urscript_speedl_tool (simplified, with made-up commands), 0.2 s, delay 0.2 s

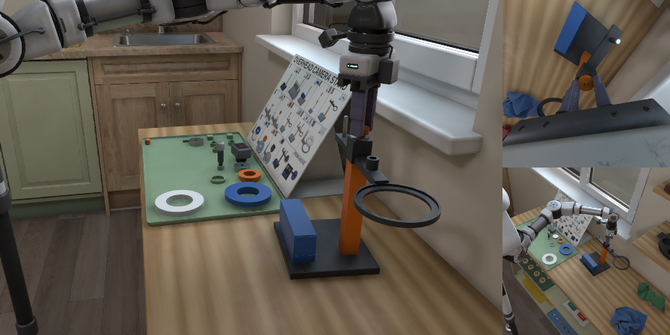R 185 235 739, 1 100 0, 59 0 81, 26. Base. Camera 492, 0 39 92, 100 -1 0

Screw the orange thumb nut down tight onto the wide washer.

speedl(in_tool([0.002, 0.003, 0.000, 0.01, 0.00, 1.97]), a=5)
rq_move(255)
set_base([0.000, 0.000, 0.00])
